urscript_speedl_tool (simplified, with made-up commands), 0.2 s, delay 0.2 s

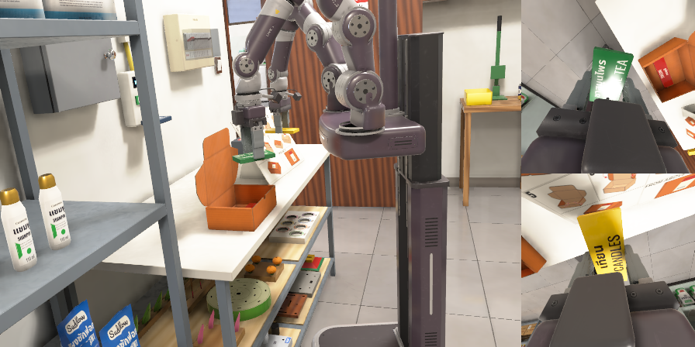R 58 344 1904, 1 100 0, 49 0 87, 54. L -43 274 1218, 0 100 0, -42 0 91, 56. Base. Camera 1339, -2 27 96, 100 9 0

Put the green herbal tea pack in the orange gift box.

right: speedl(in_tool([0.002, 0.007, 0.003, 0.00, 0.00, 0.00]), a=5)
right: rq_move(135)
left: speedl(in_tool([-0.005, 0.006, -0.002, 0.00, 0.00, 0.00]), a=5)
left: rq_move(130)
set_base([0.000, 0.000, 0.00])
